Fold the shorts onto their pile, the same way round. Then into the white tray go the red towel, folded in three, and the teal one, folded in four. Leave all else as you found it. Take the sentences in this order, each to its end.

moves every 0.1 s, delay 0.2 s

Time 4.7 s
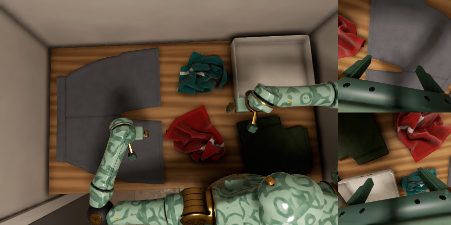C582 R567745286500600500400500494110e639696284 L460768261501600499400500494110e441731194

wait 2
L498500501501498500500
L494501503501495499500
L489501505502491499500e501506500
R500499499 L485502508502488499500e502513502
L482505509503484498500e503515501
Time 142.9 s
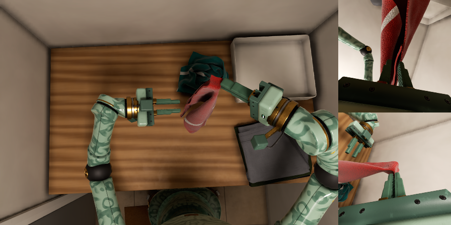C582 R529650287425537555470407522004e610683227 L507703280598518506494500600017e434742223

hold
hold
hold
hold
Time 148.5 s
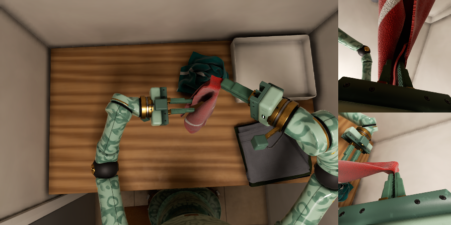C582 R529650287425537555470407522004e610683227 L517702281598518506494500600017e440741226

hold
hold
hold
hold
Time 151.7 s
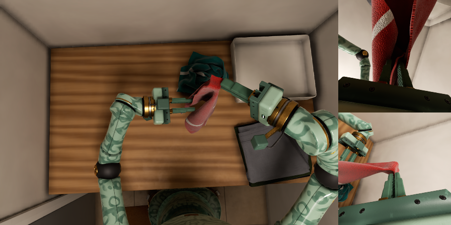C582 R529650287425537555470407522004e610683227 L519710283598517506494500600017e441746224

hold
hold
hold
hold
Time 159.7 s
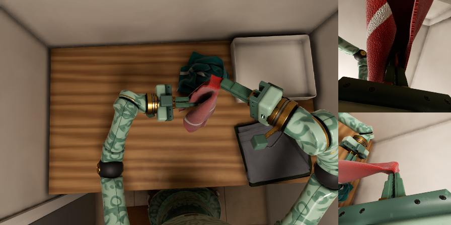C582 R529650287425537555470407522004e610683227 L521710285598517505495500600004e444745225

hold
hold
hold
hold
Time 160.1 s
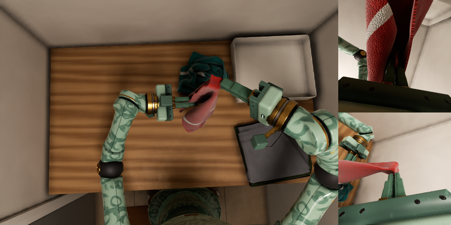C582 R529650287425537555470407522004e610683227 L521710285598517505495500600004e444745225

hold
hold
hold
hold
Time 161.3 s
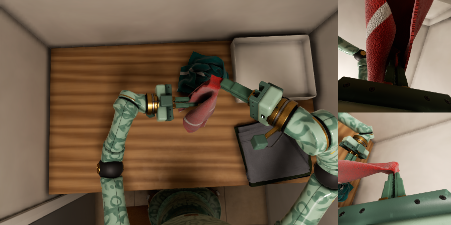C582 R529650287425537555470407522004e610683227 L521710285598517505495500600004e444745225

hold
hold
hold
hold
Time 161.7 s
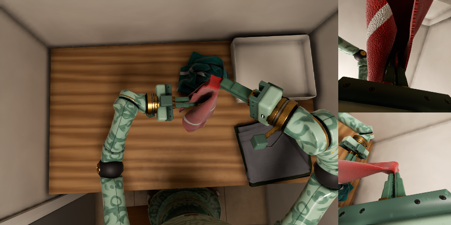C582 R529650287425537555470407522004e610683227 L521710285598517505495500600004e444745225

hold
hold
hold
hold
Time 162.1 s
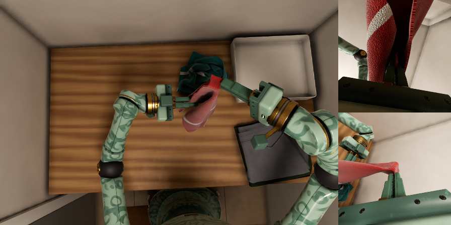C582 R529650287425537555470407522004e610683227 L521710285598517506494500600004e444745225

hold
hold
hold
hold
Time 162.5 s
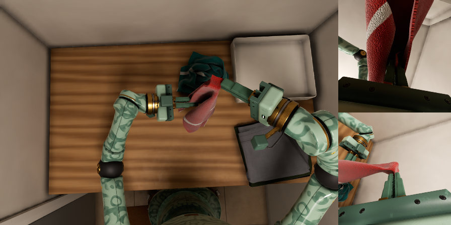C582 R529650287425537555470407522004e610683227 L521710285598517506494500600004e444745225

hold
hold
hold
R500500497500502500500 L494497498502499501500
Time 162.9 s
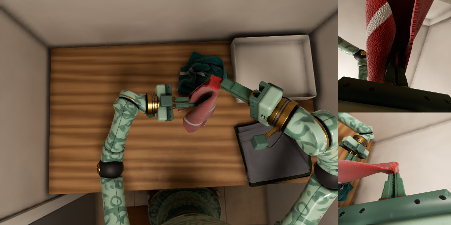C582 R529650287425537555470407522004e610683227 L521710285598517505495500600004e444745225

R501500498500503500500 L488494498504499504500
R503501499499505499500 L481489498506499507500
R504500499499507499500 L476485497509498509500
R506502501498509499500 L472483498511498510500
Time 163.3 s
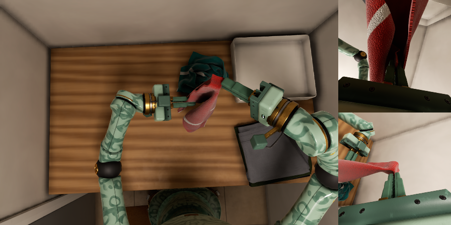C582 R530650288427537557471407523004e610683226 L518709285598521507494496600004e442744225

R506502500499509499500 L470480497512498511500
R507502502499510499500 L472480499512498512500
R506502501499510498500 L473479498512497513500
R506502501498509498500 L476479499512496513500
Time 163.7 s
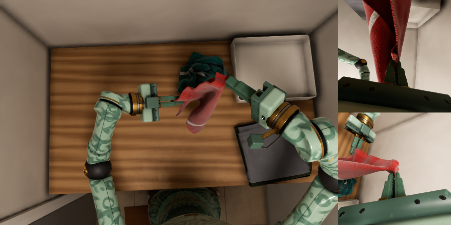C582 R533651289437540567473408529004e612680224 L506700285592536515493477597004e434731226

R505501499498509499500 L477478499511496512500
R505502501499509500500 L479478501511494512500e506474504
R504502501499508500500 L479478500510493512500
R504504502498507500500 L480477500510492512500
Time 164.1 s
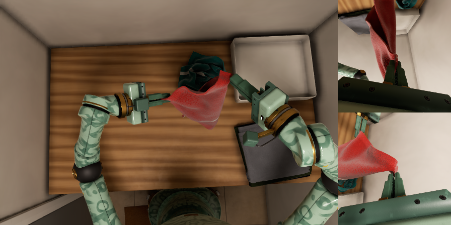C582 R536651290447542574476409535004e612677222 L497692286583549527493461592004e429720225

R504503500499507500500 L480476500510492512500
R504503500499508499500 L481475500511492512500
R504503501499508499500 L482476499510493511500
R503503501498507500500 L484477500510492512500
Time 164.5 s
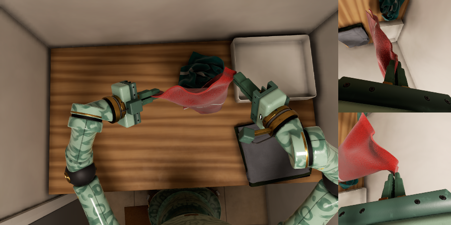C582 R538653292454544577479410538004e612676222 L490683288571557541492448585003e428711224

R503505501498507500500 L486478501510492512500
R503503500499508500500 L489479500511492512500
R503505502499508500500 L491481501511492512500
R502503501499507500500 L492483500510491510500
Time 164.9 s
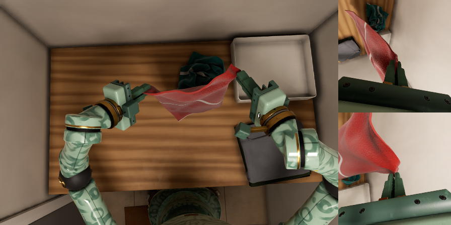C582 R540654293463546581483411543004e611674221 L484674289555561557494435576003e427701222

R502505502499507500500 L494485502509489509500
R501503501500507501500 L494485501510488509500
R502504502500508501500 L495485502510488509500
R502504501500508501500 L494486501509489509500
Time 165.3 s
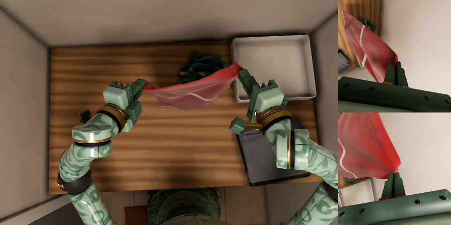C582 R542656295473547584489412545004e610673220 L481666291534559574495423564003e429693221

R502505502500507500500 L495488502509489509500
R501504502500506500500 L495489501509489508500
R501504502500506501500 L496491501508490507500
R500503500500505501500 L496494499506493505500
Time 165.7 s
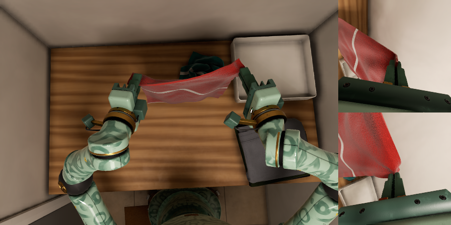C582 R543658297482547587495412546004e608672220 L479661293513552585496415552003e432689220

R499502499500503500500 L498497498504495503500
L498498496
hold
hold
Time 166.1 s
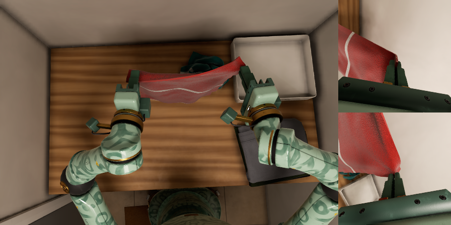C582 R544659298486546587498412547004e607671220 L478659294504547588497412547003e434688221

hold
L500501497500500500500
R499499497
hold
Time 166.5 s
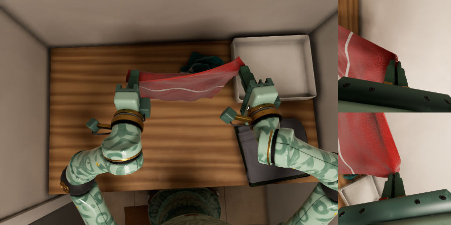C582 R544659298486547587498412547004e607671220 L478659294504547588497412547003e434688220

hold
hold
hold
R498501498500500500495
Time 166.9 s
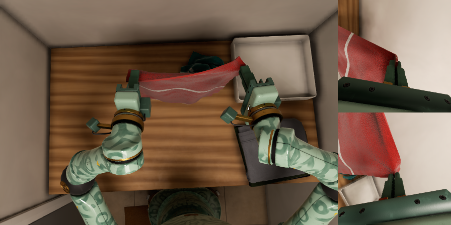C582 R544659298486547587498412547004e607671220 L478659295503547588497412547003e434688220

R498500497
hold
hold
hold
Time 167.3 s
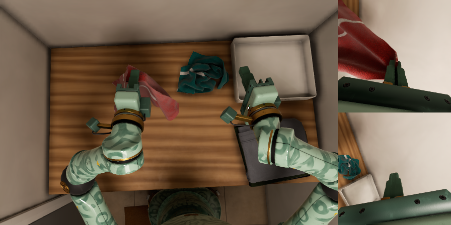C582 R544659298486547587498412547000e607671220 L478659295503547588497412547003e434688221

hold
hold
hold
hold
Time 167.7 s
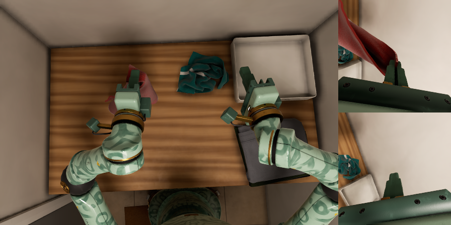C582 R544659298486547587498412547000e607671220 L478659295503547588497412547003e434688221

R499501498
hold
hold
hold
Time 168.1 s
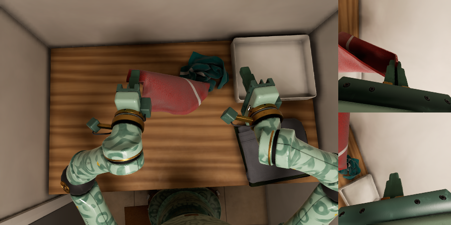C582 R544659298486547587498412547000e607671220 L478659295504547588497412547003e434688221

hold
hold
hold
hold
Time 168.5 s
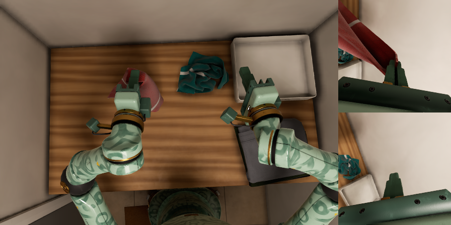C582 R544659298486547587498412547000e607671220 L478659295503547588497412547003e434688221

hold
hold
hold
hold
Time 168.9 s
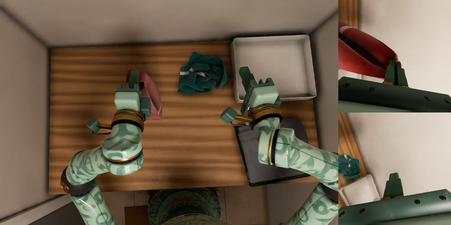C582 R544659298486547587498412547000e607671220 L478659295504547588497412547003e434688221

hold
hold
hold
hold
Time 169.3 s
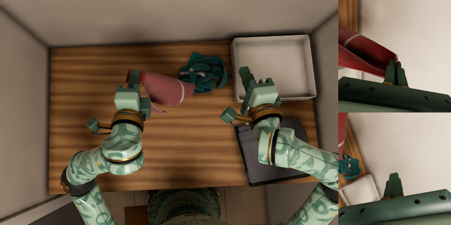C582 R544659298486547587498412547000e607671220 L478659295504547588497412547003e434688221

hold
hold
hold
hold
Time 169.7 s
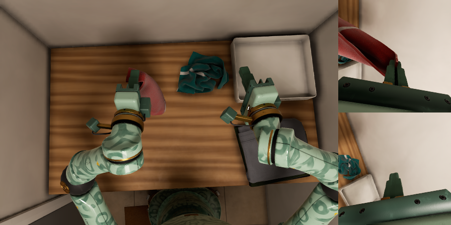C582 R544659298486547587498412547000e607671220 L478659295504547588497412547003e434688221

hold
hold
hold
hold
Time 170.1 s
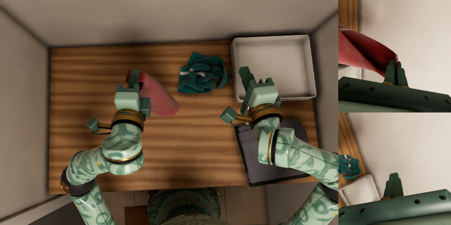C582 R544659298486547587498412547000e607671220 L478659295503547588497412547003e434688220

hold
hold
hold
hold
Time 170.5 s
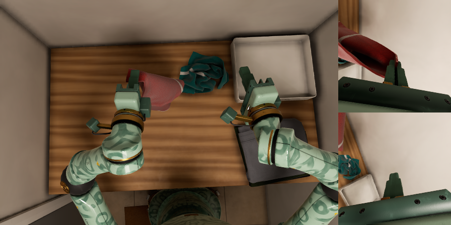C582 R544659298486547587498412547000e607671220 L478659295503547588497412547003e434688220

hold
hold
hold
hold
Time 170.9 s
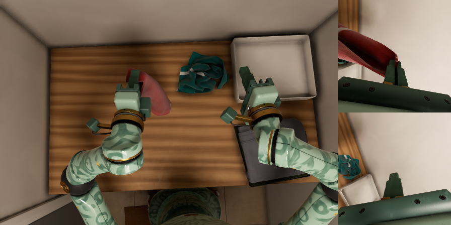C582 R544659298486547587498412547000e607671220 L478659294504547588497412547003e434688221

hold
hold
hold
hold
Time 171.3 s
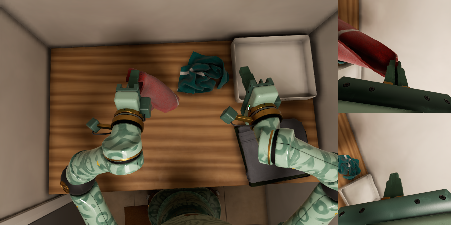C582 R544659298486547587498412547000e607671220 L478659295503547588497412547003e434688221

hold
hold
hold
hold
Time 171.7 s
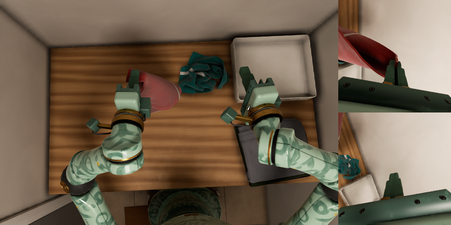C582 R544659298486547587498412547000e607671220 L478659295503547588497412547003e434688221

hold
hold
hold
hold
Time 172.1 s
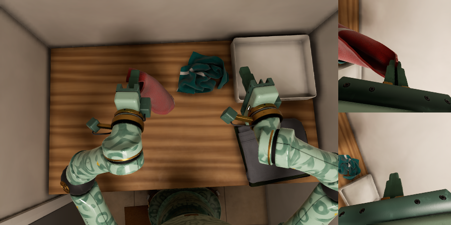C582 R544659298486547587498412547000e607671220 L478659295503547588497412547003e434688221

hold
hold
hold
hold
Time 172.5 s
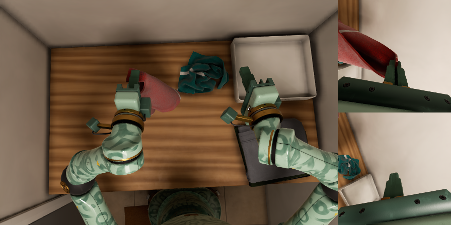C582 R544659298486547587498412547000e607671220 L478659295503547588497412547003e434688221

hold
hold
hold
hold
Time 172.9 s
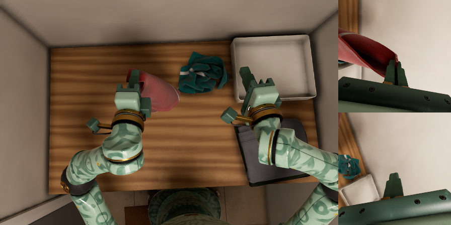C582 R544659298486547587498412547000e607671220 L478659295503547588497412547003e434688221

hold
hold
hold
hold
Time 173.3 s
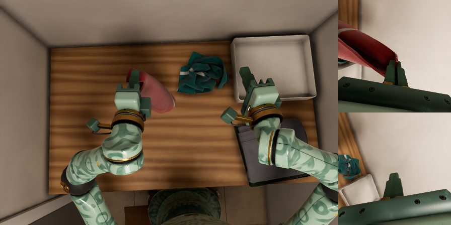C582 R544659298486547587498412547000e607671220 L478659295503547588497412547003e434688221

hold
hold
hold
hold
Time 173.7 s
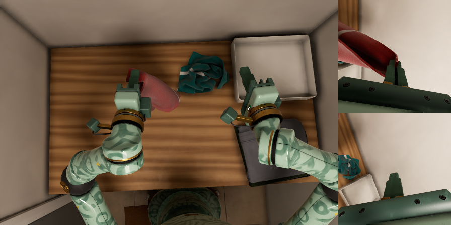C582 R544659298486547587498412547000e607671220 L478659295503547588497412547003e434688220

hold
hold
hold
hold
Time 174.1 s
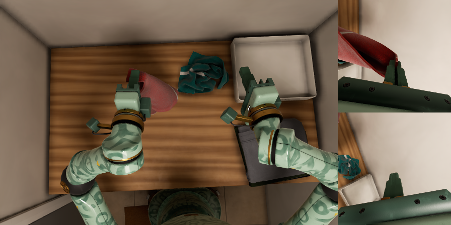C582 R544659298486547587498412547000e607671220 L478659295504547588497412547003e434688221

hold
hold
hold
hold
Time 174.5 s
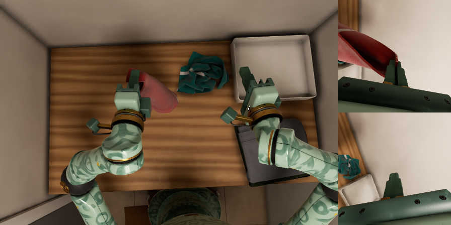C582 R544659298486547587498412547000e607671220 L478659295503547588497412547003e434688221

hold
hold
hold
hold
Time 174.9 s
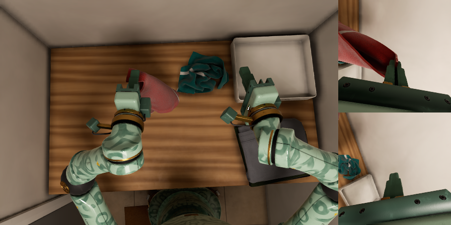C582 R544659298486547587498412547000e607671220 L478659295503547588497412547003e434688221

hold
hold
hold
hold
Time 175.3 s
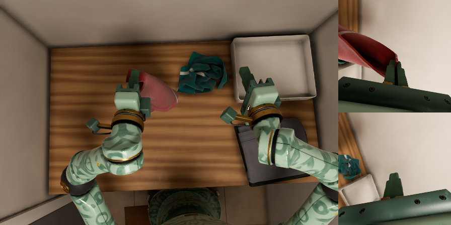C582 R544659298486547587498412547000e607671220 L478659295504547588497412547003e434688221

hold
hold
hold
hold
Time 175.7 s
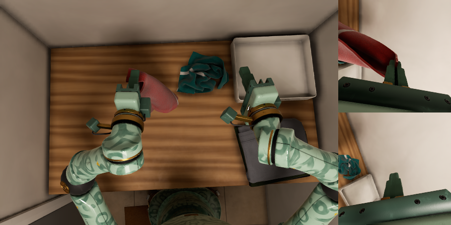C582 R544659298486547587498412547000e607671220 L478659295504547588497412547003e434688221

hold
hold
hold
hold
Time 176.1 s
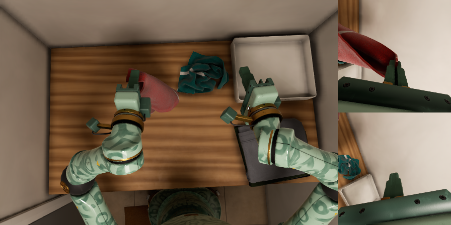C582 R544659298486547587498412547000e607671220 L478659295504547588497412547003e434688221

hold
hold
hold
hold
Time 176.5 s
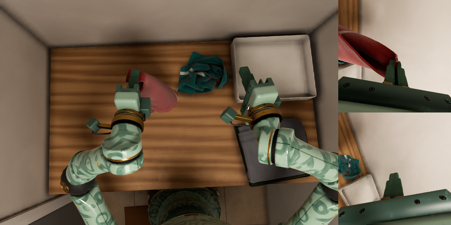C582 R544659298486547587498412547000e607671220 L478659295504547588497412547003e434688221

hold
hold
hold
hold
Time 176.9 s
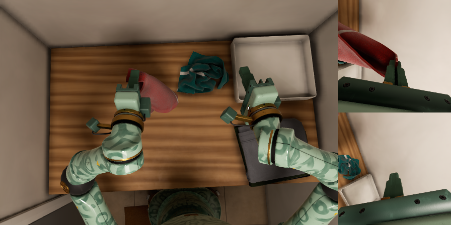C582 R544659298486547587498412547000e607671220 L478659295504547588497412547003e434688221

hold
hold
hold
hold
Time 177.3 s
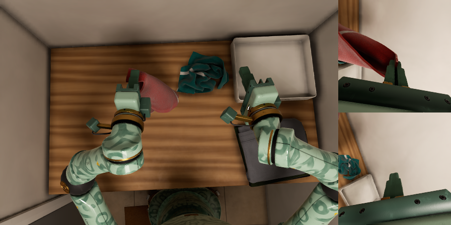C582 R544659298486547587498412547000e607671220 L478659295504547588497412547003e434688221

hold
hold
hold
hold
